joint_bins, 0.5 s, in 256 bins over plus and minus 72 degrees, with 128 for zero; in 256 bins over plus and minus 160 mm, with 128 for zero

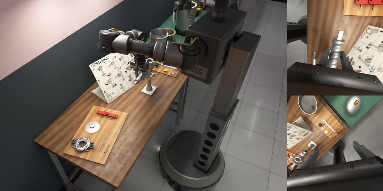R joints 138 45 -120 132 -73 28 -163, 400 -300 442, 0 0 -100, -42 -91 0, 110. L joints 96 26 -112 126 -71 -6 105, 407 183 225, 0 0 -100, 99 13 0, 35. Torso joints 856. Base. Camera -285 1085 1155, 43 -58 -69, -81 -59 -1

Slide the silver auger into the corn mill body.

128 128 128 128 128 128 128 255 127 119 130 123 127 130 132 54 128 128 128 128
